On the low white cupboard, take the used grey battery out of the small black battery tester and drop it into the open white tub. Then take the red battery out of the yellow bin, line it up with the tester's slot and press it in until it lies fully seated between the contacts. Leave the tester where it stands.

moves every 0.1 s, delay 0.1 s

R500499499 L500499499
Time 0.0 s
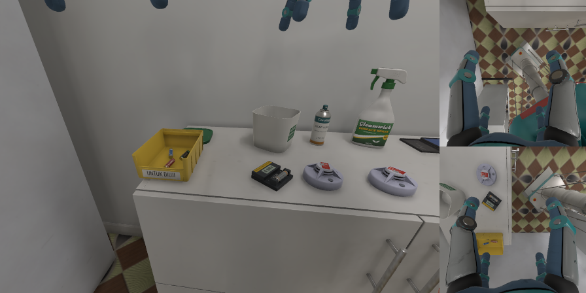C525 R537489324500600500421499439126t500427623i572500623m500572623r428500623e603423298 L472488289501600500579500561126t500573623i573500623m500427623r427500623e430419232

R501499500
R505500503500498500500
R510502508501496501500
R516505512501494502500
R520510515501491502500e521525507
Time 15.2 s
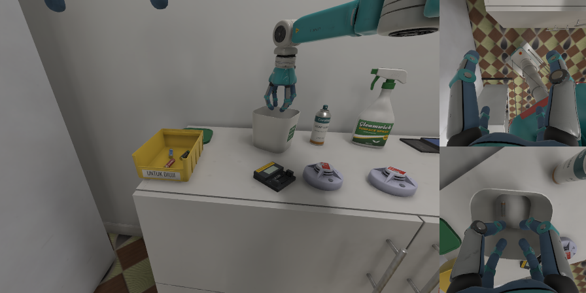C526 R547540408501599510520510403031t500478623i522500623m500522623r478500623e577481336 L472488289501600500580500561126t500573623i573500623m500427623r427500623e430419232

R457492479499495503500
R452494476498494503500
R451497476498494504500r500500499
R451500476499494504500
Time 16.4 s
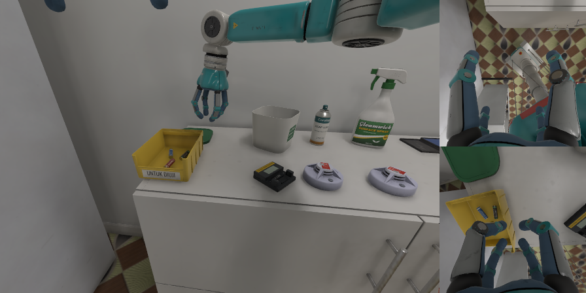C526 R488540379483599503542510410032t500478623i523500623m500523623r477500623e558485338 L472488289501600500580500561126t500573623i573500623m500427623r427500623e430419232

R453513477500495504500
R460524482
R469536487500499501500
R481537491
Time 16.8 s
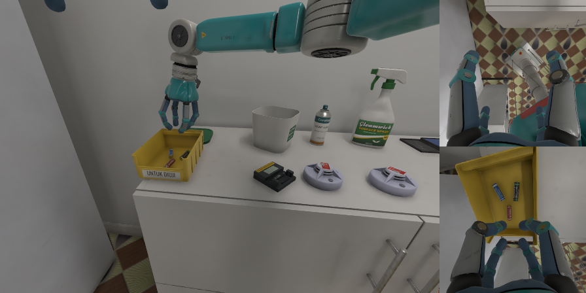C525 R467549370478598501548511413032t500478623i523500623m500523623r477500623e540492334 L472488289501600500580500561126t500573623i573500623m500427623r427500623e430419232

R492529496
R499517499
hold
hold
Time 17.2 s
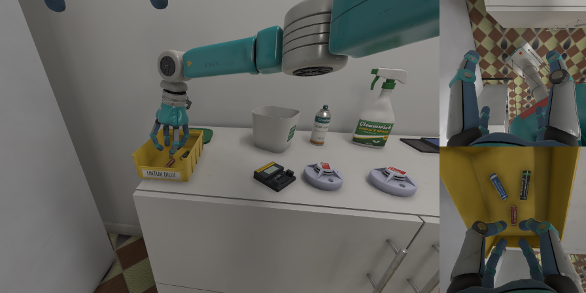C526 R463560368478598500547511413032t500478623i523500623m500523623r477500623e536496331 L472488289501600500580500561126t500573623i573500623m500427623r427500623e430419232

hold
R499505501
R497512503
R496516503
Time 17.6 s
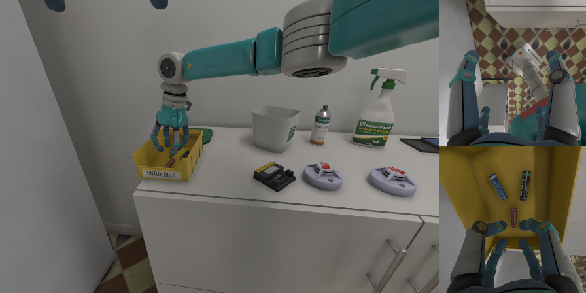C526 R463562369478598500547511413032t500478623i523500623m500523623r477500623e534497330 L472488289501600500580500561126t500573623i573500623m500427623r427500623e430419232

R497515503
R498516501501500499500
R498516500
R499513499500500500500
